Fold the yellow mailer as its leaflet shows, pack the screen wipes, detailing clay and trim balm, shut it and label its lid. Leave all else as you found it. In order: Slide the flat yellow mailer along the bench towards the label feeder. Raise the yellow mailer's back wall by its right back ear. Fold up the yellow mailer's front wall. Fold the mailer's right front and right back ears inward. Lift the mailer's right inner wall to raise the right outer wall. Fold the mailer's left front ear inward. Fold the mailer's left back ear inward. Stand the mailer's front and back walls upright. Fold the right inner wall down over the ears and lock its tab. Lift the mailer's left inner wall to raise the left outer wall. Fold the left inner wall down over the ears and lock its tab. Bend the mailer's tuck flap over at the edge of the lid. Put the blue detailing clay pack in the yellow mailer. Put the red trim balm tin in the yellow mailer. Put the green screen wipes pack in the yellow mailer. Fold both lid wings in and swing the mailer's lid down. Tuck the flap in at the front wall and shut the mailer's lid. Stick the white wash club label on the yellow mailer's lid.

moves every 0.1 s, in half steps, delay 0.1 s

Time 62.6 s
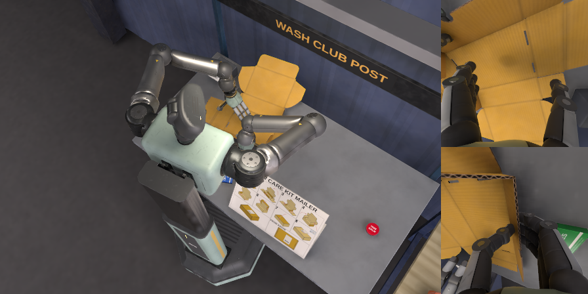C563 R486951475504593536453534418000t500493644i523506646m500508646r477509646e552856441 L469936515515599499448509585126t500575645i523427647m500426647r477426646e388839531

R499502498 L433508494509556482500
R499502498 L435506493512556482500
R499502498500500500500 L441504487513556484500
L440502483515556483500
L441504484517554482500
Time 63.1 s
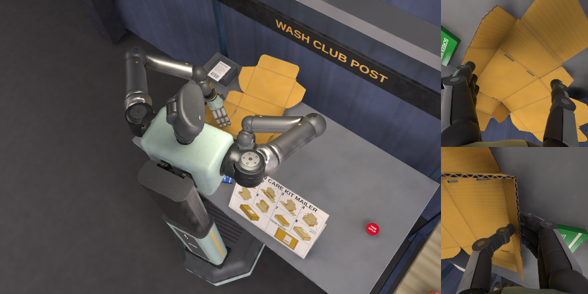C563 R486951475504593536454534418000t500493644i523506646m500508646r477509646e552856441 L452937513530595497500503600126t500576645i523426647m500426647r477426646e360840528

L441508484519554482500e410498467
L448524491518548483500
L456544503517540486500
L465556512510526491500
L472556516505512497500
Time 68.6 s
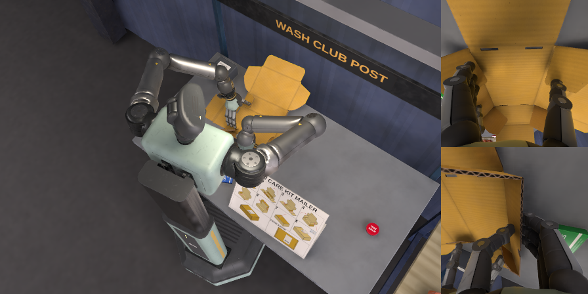C563 R486952475505593536453534418000t500493644i523508646m500508646r477508646e552856441 L475943516525596487561494579126t500576645i523426647m500426647r477426647e389844531

L474408515491500490500
L484450508
L496486501498502497500
L502500499
hold
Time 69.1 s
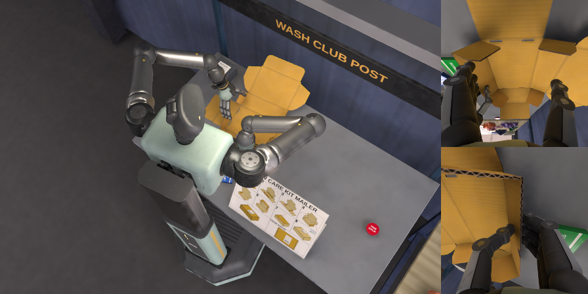C563 R486952475505593536453534418000t500493644i523508646m500508646r477508646e552856441 L471931518531594483562494578126t500576645i523426647m500426647r477426647e379838531

Rt500526484i500483491m500482491r500483491
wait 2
L501500497
hold
L501498497
hold
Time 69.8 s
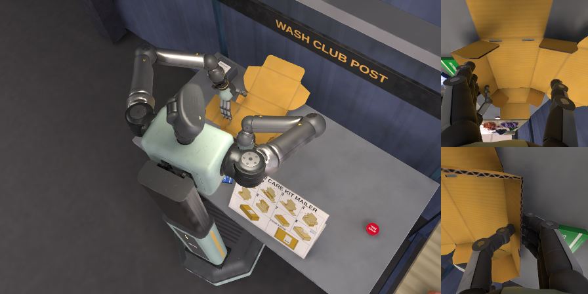C563 R486952475505593536453534418000t500493644i523508646m500508646r477508646e552856441 L471931518530594483562494578126t500576645i523426647m500426647r477426647e380839531

Rt500523487i500485493m500485492r500485493 Lt500499500i500501500m500501500r500501500
R498498497t500510495i500494497m500493497r500494497 L502500503495494496500t500495500i500505500m500505500r500505500
R498496497t500499500i500500501m500500501r500501500 L508500512489486491500t500492500i500508500m500508500r500508500
R498496497i500501500m500501500 L510502515487482487500t500490500i500510500m500510500r500510500
L510500515485482486500t500490499i500510499m500510499r500510499
R499498498498506501500t500500499i500501499m500501499r500500499 L509500513485482486500t500491499i500511499m500510499r500511499
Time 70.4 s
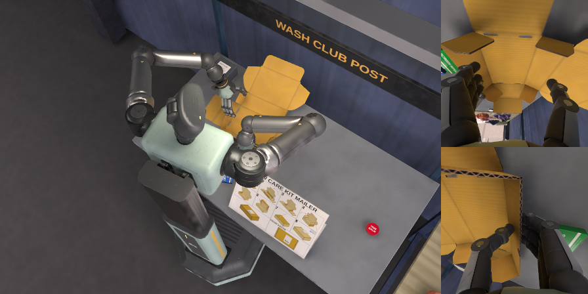C563 R486951475504593536453534418001t500491645i523509646m500510647r477510647e552856441 L474931521541589478551498586111t500566645i523437647m500437647r477437647e374842530

R499498498492514503500t500498499i500502499m500502499r500502499 L510500515485482486500t500492500i500511500m500510500r500511500
R499498496487510506500t500493500i500506500m500506500r500506500 L510500515484484487500t500494500i500511500m500510500r500511500e482514495
R501496497484504508500t500488500i500510501m500509500r500510500 L508498516484484487500t500494500i500511500m500511500r500511500
R505498497478500510500t500485500i500512501m500512500r500512500 L510498515481484486500t500493500i500511500m500511500r500512500
R505498497471498515500t500486500i500513500m500512500r500512500 L510498515482486488500t500492500i500512500m500511500r500512500
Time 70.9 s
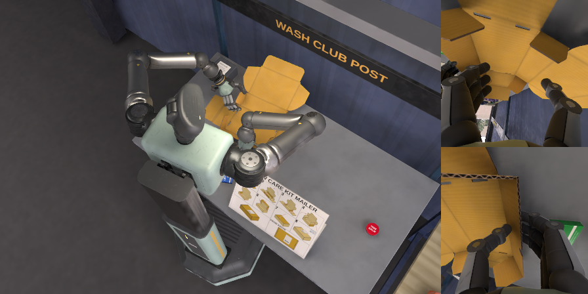C563 R486951474501597523447520418018t500482644i523518647m500517646r477518646e553854442 L477931526555578472537507592086t500556645i523453647m500452647r477453646e369847529

R504498495466498518500t500487500i500513500m500512500r500511500 L510498518482486488500t500491500i500512500m500512500r500512500
R506498494462498519500t500488500i500513500m500512500r500511500 L510498518481484486500t500490500i500512500m500512500r500512500
R506498494460498520500t500488500i500513500m500512500r500512500 L510498518481486486500t500490500i500506500m500511500r500506500
R504498495460498522500t500488500i500512500m500513500r500512500 L510496518481486489500t500490500i500505500m500505500r500505500
R504498495461498521500t500487500i500512500m500513500r500512500e485494520 L510496518481488489500t500490500i500504500m500505500r500504500
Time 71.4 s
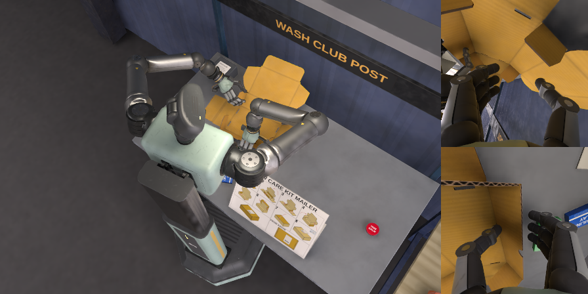C563 R487951473482598488448480417052t500465645i523536646m500535646r477535647e554853441 L480930531568566467526520594059t500544645i523466647m500468647r477466647e366853527

R504498495465498519500t500487500i500512500m500513500r500512500 L508500516481488489500t500490500
R504500495471498515500t500487500i500512500m500512500r500512500 L508502516479488487500t500493500i500501500m500501500r500501500
R503500493476498511500t500487500i500512500m500512500r500513500e477492527 L508502516478488488500t500494499i500505499m500504499r500505499
R501496494482498510500t500487500i500512500m500512500r500512500 L507502514478490488500t500499500i500501500m500501500r500501500
R502492499489500505500t500487500i500512500m500512500r500512500 L506504515478490488500t500497500
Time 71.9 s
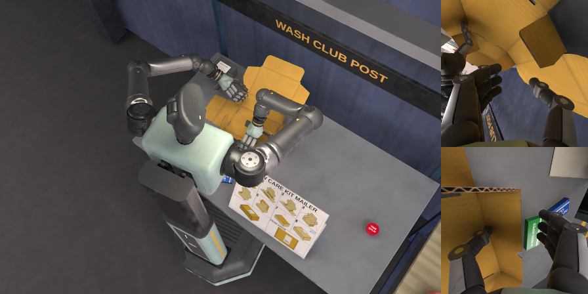C563 R488951471470588463454453425088t500448645i523553647m500553647r477553647e549851447 L483930536578551462520537591046t500535645i523471646m500471646r477471646e367860525

R501492497494500502500t500487500i500512500m500512500r500512500 L506506515479490490500t500494499i500502500m500502500r500502500
R501492497t500486500i500512500m500512500r500512500 L506508513479490490500t500499500i500499500m500499500r500499500
R501494497t500488500i500512500m500512500r500511500 L506508513476492490500t500498500
R501494497t500488500i500510500m500510500r500511500 L503510512476492490500
Rr500507500 L506508513478492488500
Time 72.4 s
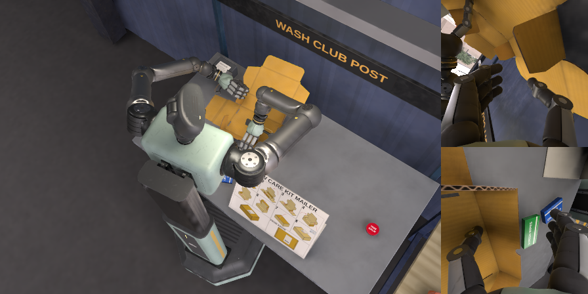C563 R488949471470587460455450426124t500430645i523572647m500572647r477571647e548850448 L485933541585534460517555582044t500532645i523470646m500470647r477470646e370868522

R501502497i500502500 L505510511476492490500
R501510497 L505512511477494491500
R501514497t500499500 L503514512481496493500
R499518496 L505512511489498495500
R498522494t500497499 L506514508
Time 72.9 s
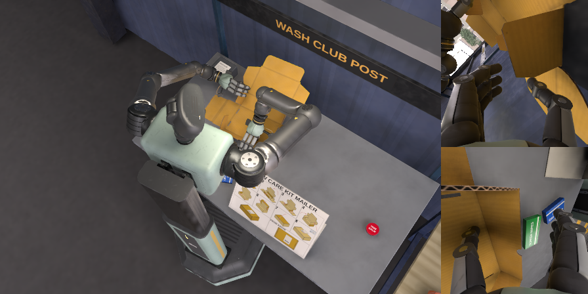C563 R488950472471588462454452425126t500427646i523574647m500574647r477574647e548851448 L486936545589520459518568571044t500532645i523470646m500470647r477470646e379875520

R498524494 L503510505
Rt500494498
Rt500493497
Rt500492497
Rt500491496
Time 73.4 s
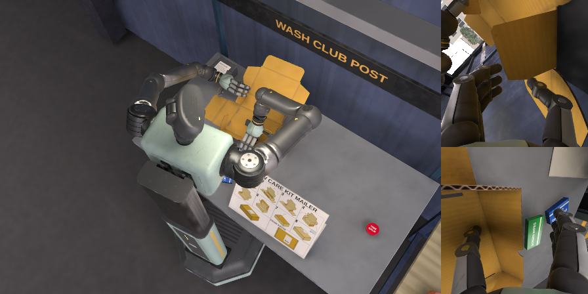C563 R488951472472589465452455424126t500429647i523574647m500574647r477574647e548851448 L486937546589520459518567572044t500532645i523470646m500470647r477470646e381876519

Rt500490496
Rt500489495 L503498501
Rt500488495
Rt500487494 L503500501
Rt500486494
Rt500486493
Rt500485493
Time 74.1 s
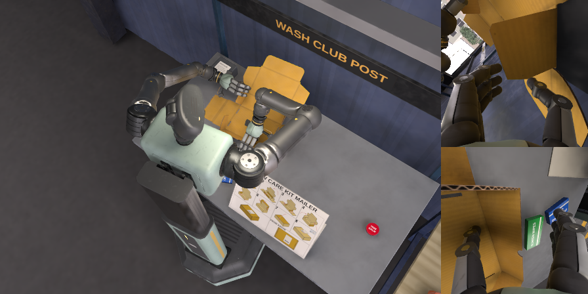C563 R488951472472589464452455424126t500428647i523574647m500574647r477574647e548851448 L487937546589520459518567572044t500532645i523470646m500470647r477470646e381876520

Ri500499499m500499499r500500499
Ri500489503m500489503r500490503
Ri500480505m500480505r500480505
Ri500480505m500480505r500480505
Ri500480504m500480504r500480504
Ri500480502m500480502r500480502
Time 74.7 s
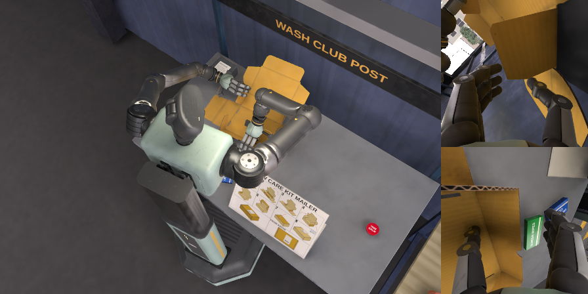C563 R487951471472589464452455425111t500427647i523555651m500556651r477556651e548851448 L486937546589520459518567572044t500532645i523470646m500470647r477470646e381876520

Ri500480501m500480501r500480501
Ri500480500m500480500r500480500
Ri500480498m500480498r500480498
Ri500481497m500481497r500481497
Ri500481496m500481496r500481496
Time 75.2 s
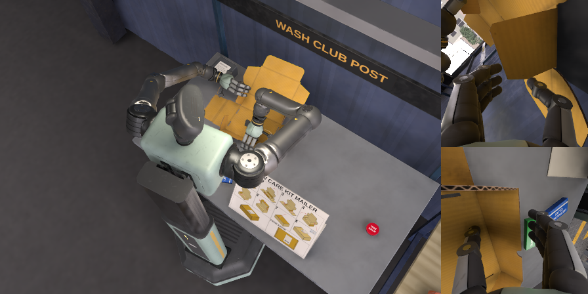C563 R487951471472589464453455425082t500427647i523527652m500527652r477528652e548851448 L487937546589520459518567572044t500532645i523470646m500470647r477470646e381876520

Ri500481495m500481495r500481495
Ri500482494m500482494r500482494
Ri500482493m500482493r500482493 L499502498497500499500
Ri500484492m500484492r500483492 L495506489
Ri500488493m500488493r500486492 L488508479
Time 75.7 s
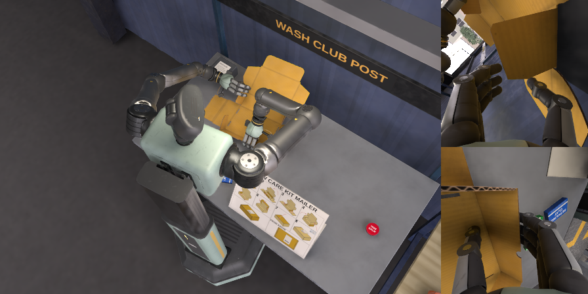C563 R487951471472589464453455425056t500427647i523500644m500501644r477502644e548851448 L486937545589519458518568571044t500532645i523470646m500470647r477470646e381876519

Ri500492494m500492494r500484490 L483502471506498498500
Ri500495494m500494494r500485489 L480494467512500497500
Ri500496495m500495495r500486489 L478494467514506495500
Ri500497495m500496495r500490491 L479496469511510495500
Ri500497495m500497495 L483498471511510495500
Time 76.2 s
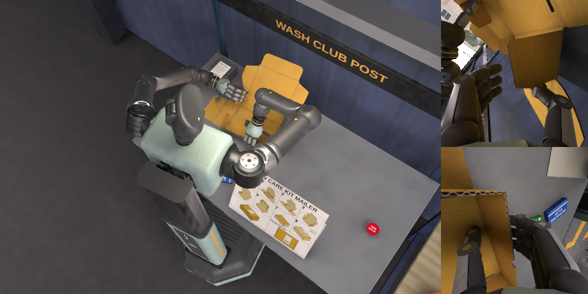C563 R487951471472589464453455425045t500426647i523489635m500489635r477483632e548851448 L481937538589520458522561576044t500532645i523470646m500470647r477470646e369875518

Ri500497495m500497495 L482500473512512497500
Ri500497495m500498495 L482502473512512497500
L482504473511512495500
L481506472514512493500
L480508475516512492500
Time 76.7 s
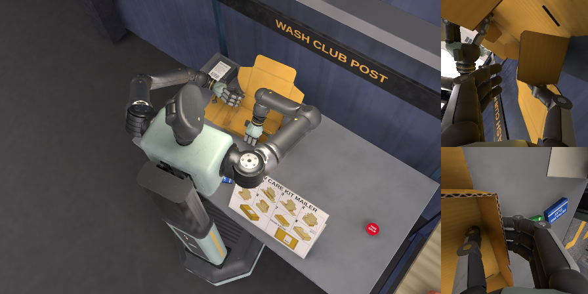C563 R487951471472589464453455425041t500427647i523485628m500485628r477481630e548851448 L476936530585521452533549580044t500531645i523470646m500470647r477470646e365872519

L480508475514512493500
L480510475513512494500
L480512475510510493500
L483512475508508494500
L484514477511504495500
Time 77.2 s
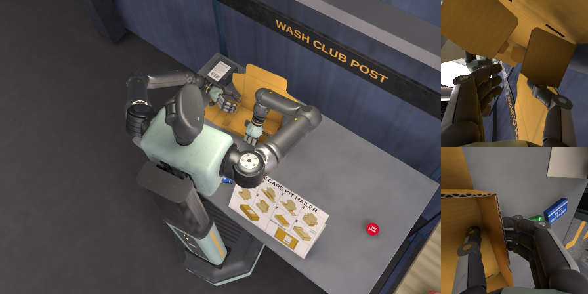C563 R487951471472589464453455425041t500427647i523485628m500485628r477481630e548851448 L470938523582522446544535582044t500532645i523470646m500470647r477470646e362871519

L489516481513502494500t500500499
L490518482510500493500
L491518487508500494500
L493520490
L496522491
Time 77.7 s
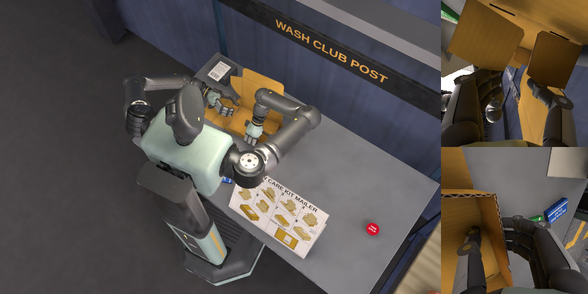C563 R487951471472589464453455425041t500427647i523485628m500485628r477480629e548851448 L468939520582522447548524585044t500532644i523473646m500470647r477470646e359870518

Ri500498495m500498494r500498498 Li500496501
Rr500496496 Lt500500501i500495501
R504508499t500500498i500533516m500533516r500525518 Li500494501
R503482498t500504498i500553522m500552523e499486506 L497520492
R499444498492504506500t500508499m500549520e508452504 L498518494i500493501
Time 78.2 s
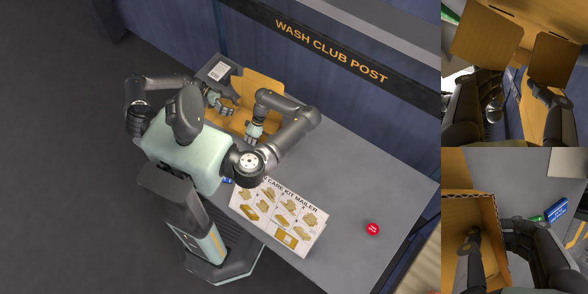C563 R488950471472589463453454425052t500426646i523495633m500495633r477487636e548850448 L468939521582522447548525584043t500531645i523473646m500470647r477470646e359870518

R492408498496516501500t500510499e522432493 L498516494i500493501
R494394494499530496500t500511499 L498514494
R509400492502546492500t500511499 Lt500504501
R535418491503556491500t500511500 Lt500505501i500497501
R561444487503560493500t500512500
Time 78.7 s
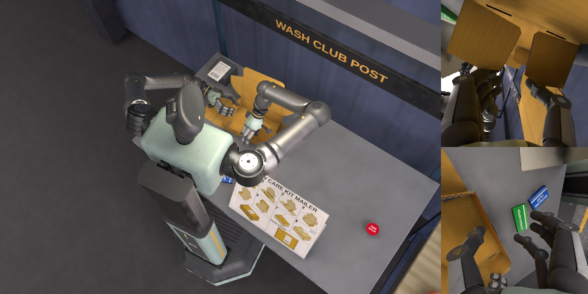C563 R488926471466590472432456441077t500440645i523536646m500535646r477504647e561835436 L468939521582522447548525584042t500530645i523468647m500470647r477470646e359870518

R579462485502562496500t500512500 Li500498501
R591470484502564499500t500513500 Lt500504500i500499500
R595478487501564502500t500513500 Lt500505500
R601492485501564504500r500517501 Li500500499
R599510482498562508500t500507500r500530500 Li500500501
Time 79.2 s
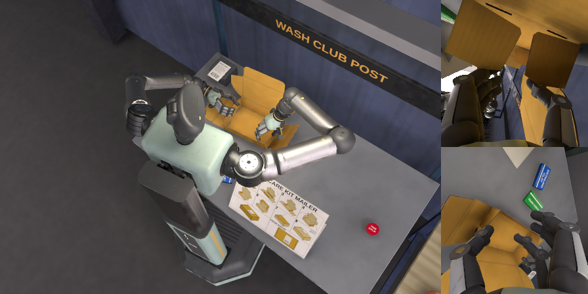C563 R512917468458591498410458490061t500457645i523536646m500536646r477505647e574834401 L469939521582522447548524584044t500531645i523468647m500470647r477470646e359870518

R603526481498562511500 Li500500501
R606536482497560514500r500520499 Li500500501
R608540478497560517500
R594546478500550522500 Li500499499
R561564480510528532500
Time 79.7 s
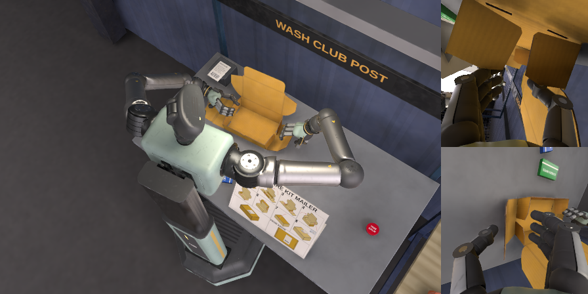C563 R541925463451584522426447541057t500461645i523536646m500536646r477535647e574838375 L469939521582523447548524585044t500532645i523470647m500470647r477470646e359870518

R534580482521508539500
R523584484527502540500
R510576491519502528500
R485552506503500501500
R461526521494500487500
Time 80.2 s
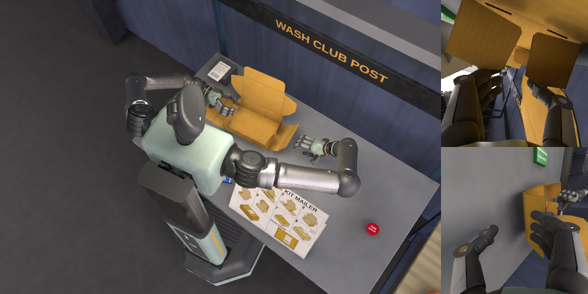C563 R549945459431562538449422536056t500462645i523536646m500536646r477536647e573849377 L469939521582523447548524585044t500532645i523471646m500470647r477470646e359870518

R451496531498500494500e501498512 Li500498500
R450478534506502506500e501500509
R453474534509502510500 Li500497501
R453474537513502508500
R446470549514506500500
